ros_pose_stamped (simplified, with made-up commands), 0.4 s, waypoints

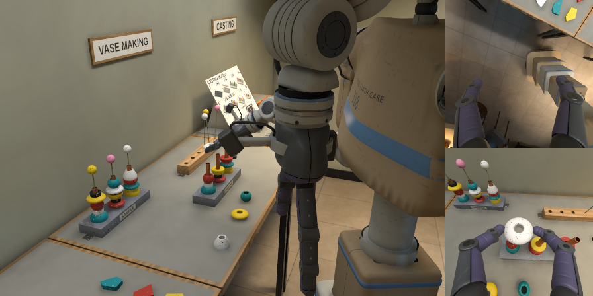R 415 -389 188, 75 -32 -57, -40 -92 -1, 48, tips 0 -33 146, 0 32 146. L 324 369 370, 0 0 -100, 0 -100 0, 126, tips 0 75 146, 0 -74 147. Base. Camera 418 744 640, -3 -93 -38, -100 3 -1
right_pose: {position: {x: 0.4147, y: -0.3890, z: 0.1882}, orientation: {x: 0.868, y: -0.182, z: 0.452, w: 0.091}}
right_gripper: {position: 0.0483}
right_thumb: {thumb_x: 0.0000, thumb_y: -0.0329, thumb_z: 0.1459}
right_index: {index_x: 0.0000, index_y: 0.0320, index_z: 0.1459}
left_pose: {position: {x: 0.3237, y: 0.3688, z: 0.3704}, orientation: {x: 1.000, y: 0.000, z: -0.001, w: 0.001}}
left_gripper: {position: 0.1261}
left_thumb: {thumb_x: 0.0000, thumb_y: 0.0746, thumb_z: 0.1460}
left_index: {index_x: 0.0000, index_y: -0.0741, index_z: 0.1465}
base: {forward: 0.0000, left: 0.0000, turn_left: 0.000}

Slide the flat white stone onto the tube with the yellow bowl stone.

right_pose: {position: {x: 0.3949, y: -0.4480, z: 0.1658}, orientation: {x: 0.867, y: -0.185, z: 0.452, w: 0.097}}
right_gripper: {position: 0.0333}
right_thumb: {thumb_x: 0.0000, thumb_y: -0.0262, thumb_z: 0.1443}
right_index: {index_x: 0.0000, index_y: 0.0214, index_z: 0.1436}
left_pose: {position: {x: 0.3227, y: 0.3666, z: 0.3713}, orientation: {x: 1.000, y: 0.001, z: -0.002, w: 0.000}}
base: {forward: 0.0000, left: 0.0003, turn_left: 0.000}
